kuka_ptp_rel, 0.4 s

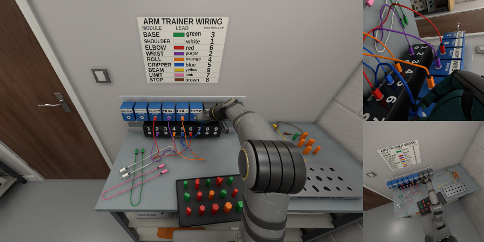R joints -4 18 -11 94 57 45 -130, 589 47 199, 57 -12 -81, 20 98 0, 2, tips 13 29 104, 13 50 105, 5 38 52. Torso joints 534. Base. Camera 25 158 667, 77 -1 -63, -1 -100 0

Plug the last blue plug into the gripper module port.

PTP_REL {A1 2.38, A2 6.70, A3 3.14, A4 -5.45, A5 4.02, A6 3.32, A7 -10.91}
GRIP(0.4)
SET_index({index_x 0.3, index_y -1.3, index_z -0.2})
